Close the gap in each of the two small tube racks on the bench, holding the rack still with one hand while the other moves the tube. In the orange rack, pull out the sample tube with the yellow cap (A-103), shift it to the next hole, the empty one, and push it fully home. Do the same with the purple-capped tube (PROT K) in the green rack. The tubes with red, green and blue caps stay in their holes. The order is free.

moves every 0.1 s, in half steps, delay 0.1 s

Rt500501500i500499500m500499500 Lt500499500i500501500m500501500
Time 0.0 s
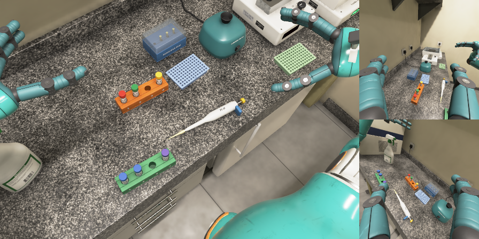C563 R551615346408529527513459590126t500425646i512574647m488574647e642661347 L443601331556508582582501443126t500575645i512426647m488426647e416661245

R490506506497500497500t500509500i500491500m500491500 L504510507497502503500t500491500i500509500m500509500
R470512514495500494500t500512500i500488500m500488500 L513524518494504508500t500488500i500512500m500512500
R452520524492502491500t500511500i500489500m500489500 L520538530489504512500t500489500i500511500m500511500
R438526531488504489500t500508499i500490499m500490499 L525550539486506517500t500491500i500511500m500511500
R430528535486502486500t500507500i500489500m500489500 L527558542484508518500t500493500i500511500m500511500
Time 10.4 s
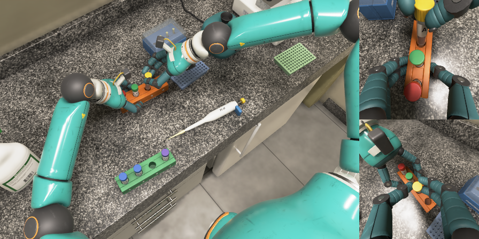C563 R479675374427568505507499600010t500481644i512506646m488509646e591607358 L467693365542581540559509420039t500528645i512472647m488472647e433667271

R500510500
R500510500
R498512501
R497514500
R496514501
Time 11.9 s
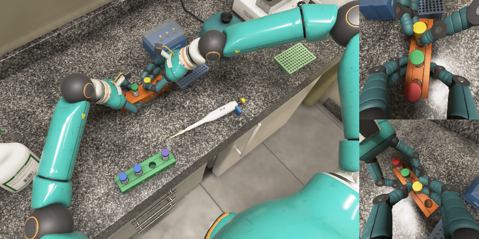C563 R478682375427569505507500600009t500481644i512506646m488509646e589613361 L467693365542581540560509420039t500528645i512472647m488472647e433667271

R498514501e498512504
R500518500
R500520500
R500498503
R501498502 Lt500485496i500514496m500514496
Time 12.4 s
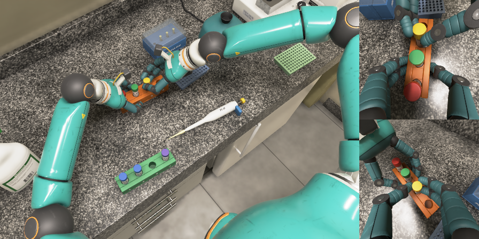C563 R478683375427568505507499600009t500481644i512506646m488508645e589615361 L467693365542581540560509420039t500528645i512472647m488472647e433667271

hold
hold
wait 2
R500498500
hold
hold
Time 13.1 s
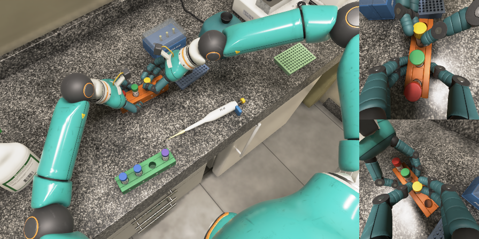C563 R478682375428569505507500600010t500481644i512506646m488509646e590614361 L467693365542581540559509420039t500528645i512472646m488472646e433667271

Rt500511497m500488494
R500498500
hold
hold
hold
R500498500
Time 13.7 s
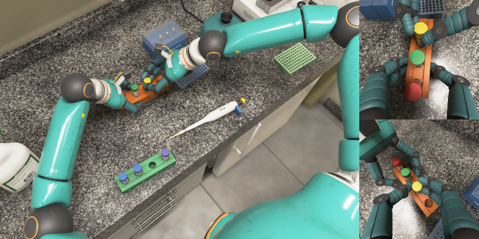C563 R478682375428569505507500600010t500481645i512506646m488508645e590614361 L467693365542581540559509420039t500528645i512472646m488472646e433667271

hold
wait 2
Ri500494498m500489495 Lt500485496i500512497m500512497
R500500500t500505498i500497499m500495498 Lt500493499i500506499m500506499
Rt500499500i500501500m500501500 Lt500501500i500500501m500500501
Rt500498500i500501500m500501500 Lt500502500i500498500m500498500
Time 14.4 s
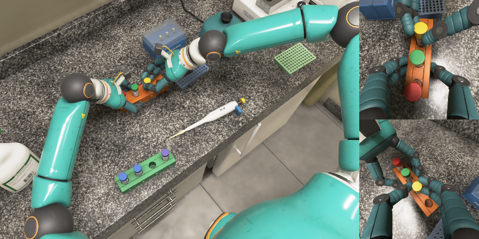C563 R478682375427569505507500600010t500480645i512506646m488509645e590614361 L467693365542581540559509420039t500528645i512472646m488472646e433667271

Rt500497500i500503500m500503500 Lt500503500i500497500m500497500
Rt500496500i500504500m500503500 Lt500503499i500496499m500496499
Rt500491500i500515499m500514500 Lt500509500i500492500m500492500
Rt500484500i500524500m500522500 Lt500514500i500487500m500487500
R500502500t500485500i500524500m500522500 Lt500512500
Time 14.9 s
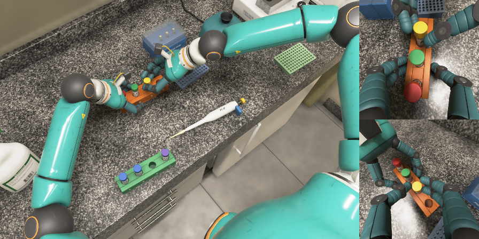C563 R478682375427569505507500600021t500475645i512512646m488514646e590614361 L467694365542581540560509420049t500533645i512467647m488467647e433667271

Rt500491501m500515501 Lt500507500
Rt500498500i500508500
hold
Rm500501500
Rt500501500
hold
R500494500 L500496500
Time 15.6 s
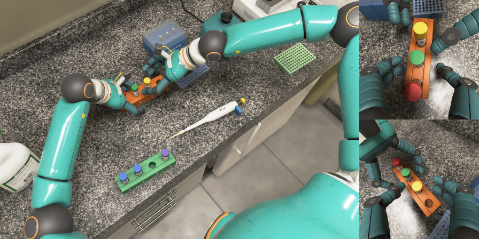C563 R478682375427569505507500600056t500463645i512535646m488536647e590614361 L467693365542581540560509420071t500545645i512457647m488457647e433667271

R500482500 L500490500
R507466496 L500482500
R521450488 L500474500
R539444478500508500500 L500466500
R554446471500520497500 L502460499
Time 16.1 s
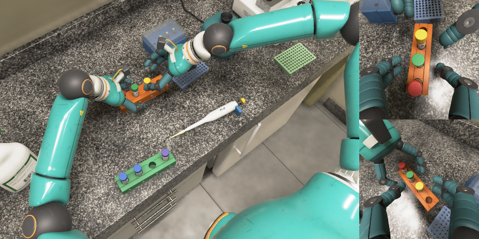C563 R481674373427568506508500600055t500463645i512535646m488536647e593611360 L467689365542581540559509420071t500545645i512457647m488457647e433665272

R564452467497528497500e564462473 L502456496
R572460468496534498500e570482478 L504454492
R579466470494532502500e583504481 L505458488502500496500
R586466472494522508500 L506460482505500493500
R596472475493512514500 L506468476506500492500
